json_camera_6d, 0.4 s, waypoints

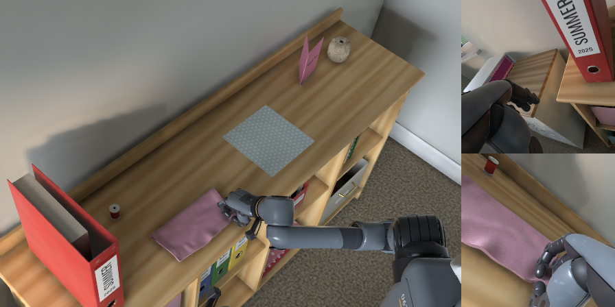R 4 181 1681, -19 53 83, -67 -69 28, 0, tips 19 37 105, 25 57 106, 6 44 69, -13 40 62. L -146 424 1247, -10 62 78, 99 4 9, 96, tips 17 13 122, 29 -106 123, 6 -107 125, -18 -107 121. Camera 1421, 10 -62 -78
{"right": {"position": [0.004, 0.181, 1.681], "rotation": [-0.719, 0.500, -0.482, -0.668, -0.688, 0.283], "gripper": 0.000, "thumb": [0.019, 0.037, 0.105], "index": [0.025, 0.057, 0.106], "middle": [0.006, 0.044, 0.069], "ring": [-0.013, 0.040, 0.062]}, "left": {"position": [-0.146, 0.424, 1.247], "rotation": [-0.028, -0.783, 0.621, 0.995, 0.038, 0.094], "gripper": 0.096, "thumb": [0.017, 0.013, 0.122], "index": [0.029, -0.106, 0.123], "middle": [0.006, -0.107, 0.125], "ring": [-0.018, -0.107, 0.121]}}

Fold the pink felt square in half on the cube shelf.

{"right": {"position": [0.003, 0.176, 1.678], "rotation": [-0.719, 0.500, -0.482, -0.668, -0.688, 0.282], "gripper": 0.000, "thumb": [0.019, 0.042, 0.104], "index": [0.025, 0.053, 0.106], "middle": [0.006, 0.044, 0.065], "ring": [-0.013, 0.041, 0.058]}, "left": {"position": [-0.146, 0.424, 1.247], "rotation": [-0.028, -0.783, 0.621, 0.995, 0.039, 0.094], "gripper": 0.096, "thumb": [0.017, 0.013, 0.122], "index": [0.029, -0.106, 0.123], "middle": [0.006, -0.107, 0.125], "ring": [-0.018, -0.107, 0.121]}}
